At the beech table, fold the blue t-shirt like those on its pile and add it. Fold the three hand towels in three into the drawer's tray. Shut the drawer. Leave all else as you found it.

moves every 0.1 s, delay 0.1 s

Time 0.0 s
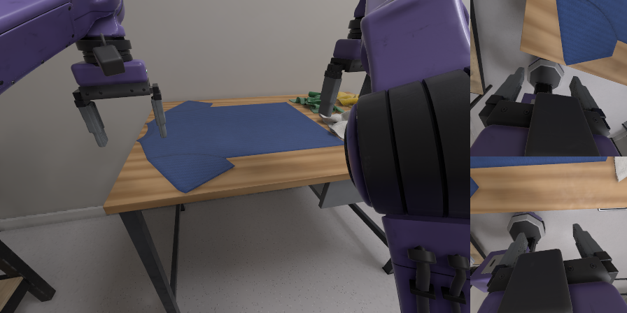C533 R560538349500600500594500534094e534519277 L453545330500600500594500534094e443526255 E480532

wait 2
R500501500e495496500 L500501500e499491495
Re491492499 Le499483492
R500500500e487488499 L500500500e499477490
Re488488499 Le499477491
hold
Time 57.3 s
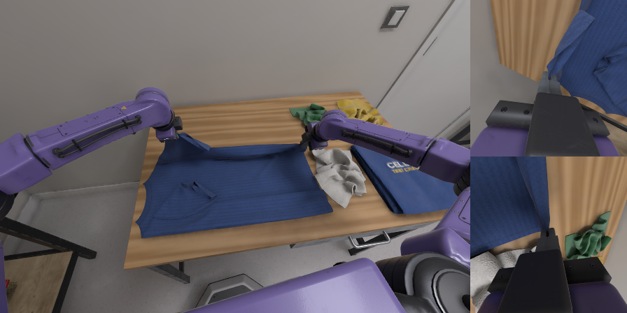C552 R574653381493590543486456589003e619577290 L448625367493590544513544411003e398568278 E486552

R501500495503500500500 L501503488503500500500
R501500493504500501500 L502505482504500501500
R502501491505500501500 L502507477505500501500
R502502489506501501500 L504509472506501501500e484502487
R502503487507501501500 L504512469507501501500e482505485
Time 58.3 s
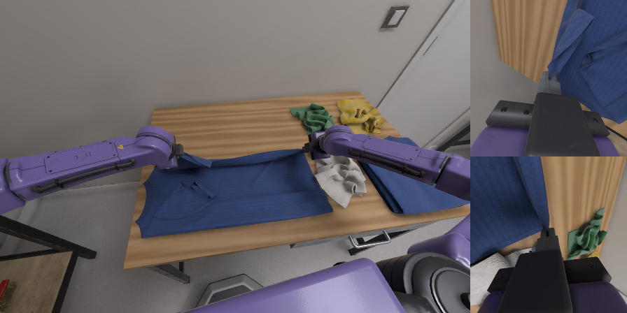C552 R575654375492584554488445583003e625579280 L450631350492583555512555418003e388569269 E486552

R501507489508500501500 L504530466507500501500e491517491
R501508489508500501500 L504533467507500501500
R502507490508500501500 L503533468507500501500
R501507491507500502500 L503531470507500501500
R501508492507500502500 L503529473507500501500
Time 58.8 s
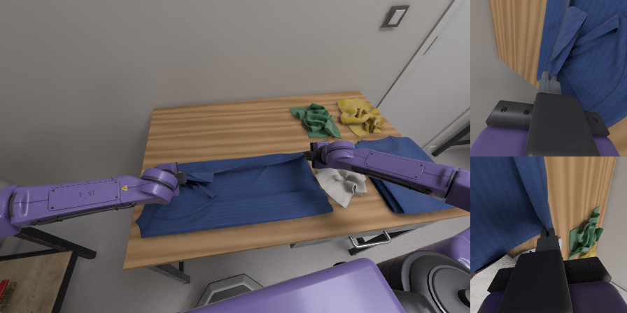C552 R576657370491576564489435575003e627579275 L451643335491576564511564424003e384576266 E486552

R501508493506500501500 L503527475506500501500
R501508494506500501500 L502526478506500501500e499522496
R501508494505500501500 L502524480505500501500e501521497
R500508494504500501500 L502521483505500501500e500521496
R500506495504500500500 L502518486504501501500e501516497
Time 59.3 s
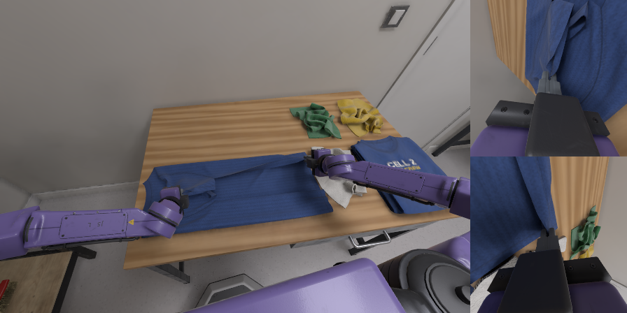C552 R576660367490570570490429570003e628580272 L452655325490571570510571430003e383584264 E486552

R500505497503500500500 L502514488504501500500e502513498
R500504498503500500500 L501511491503500500500e500509498
R500504499 L500509493502500500500
R500502499
hold
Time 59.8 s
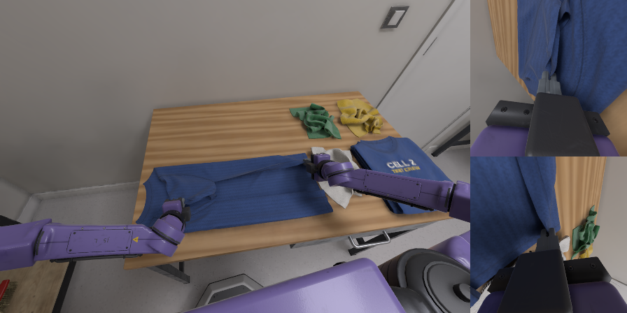C552 R576663366490567573490426567003e628581272 L453661320490567573510574434003e384590263 E486552

hold
hold
R501500499 L501501497
L501501494
R501500498 L502501491
R500500497 L501501491
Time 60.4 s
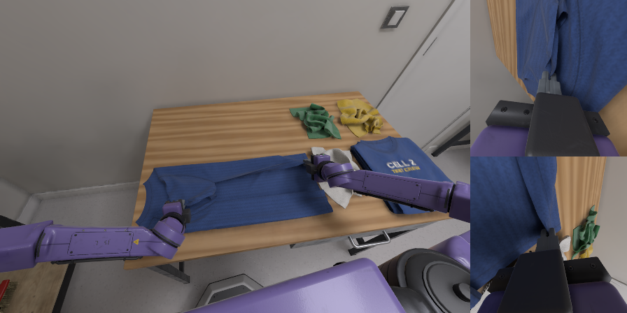C552 R576663365490567573490426567003e628581272 L453662319490567574509574434003e384590263 E486552

R500500496 L501501491
R500500496500500500510 L501501492500500500510
R500500496499500500506 L501500493499500500506
R500499496497500500505 L501499494498500500508
R500498496496500500500 L500499495497500500500
